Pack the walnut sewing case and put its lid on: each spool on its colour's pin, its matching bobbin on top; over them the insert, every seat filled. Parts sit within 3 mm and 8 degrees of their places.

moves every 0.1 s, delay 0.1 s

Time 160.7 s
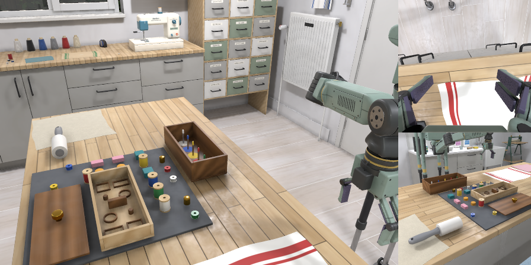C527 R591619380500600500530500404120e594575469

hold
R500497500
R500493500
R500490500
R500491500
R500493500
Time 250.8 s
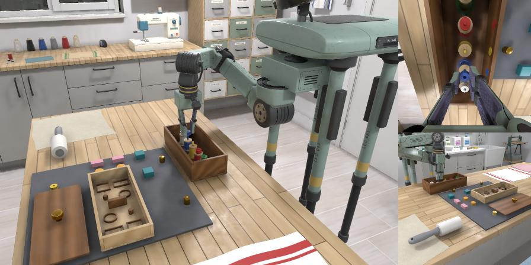C527 R490623501497600506408500460019e522580581

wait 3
R500501500
R500502501
R500503501
R500504500
R500505500
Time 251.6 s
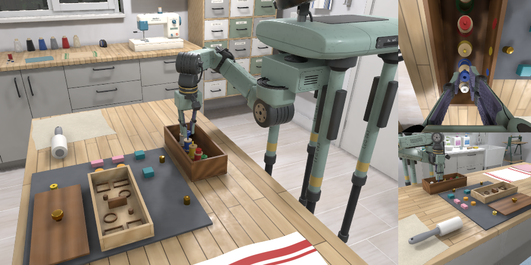C527 R490624501497600506408500460019e522580581

R500505500
R500505500
R500505500
R500505500
R500505500
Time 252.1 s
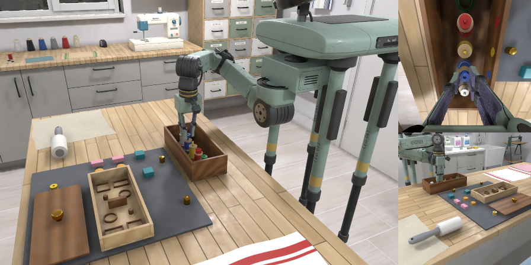C527 R490627501497600506408500460019e522581581

R500504500
R500504500
R500504500
hold
R500501500
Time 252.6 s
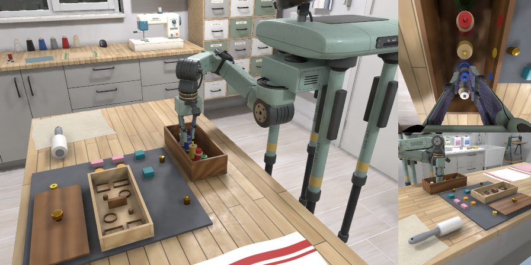C527 R490629501497600506408500460019e522583582

hold
hold
R500500500500500500512
hold
hold
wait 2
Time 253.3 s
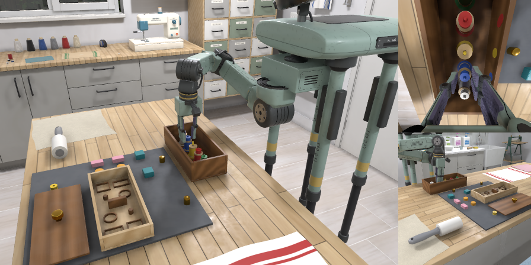C527 R490629501497600506408500460031e522583582

hold
R499491499500501500500
R497481498500502500500
R491476493499508499500
R483477488497514499500
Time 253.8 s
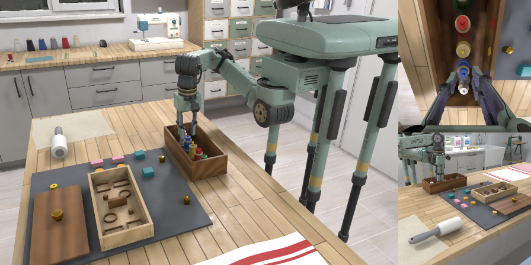C527 R489625501497600506408500461031e522580581

R478484484497517499500
R478494484497518499500
R477498484497519500500
R476499483496519501500
R476500483496519501500
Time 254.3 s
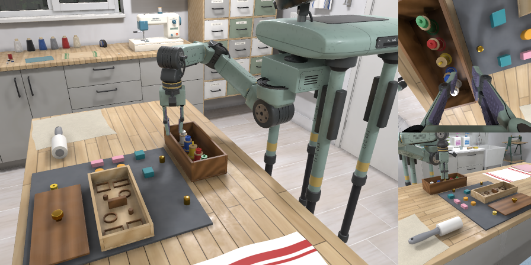C527 R479618493501600501400501492031e515573573

R476500484497519501500e486500488
R476500483497519501500e482507488
R477501483496518501500e485505489
R477501484496518502500e489498488
R476500483497519502500e486504488
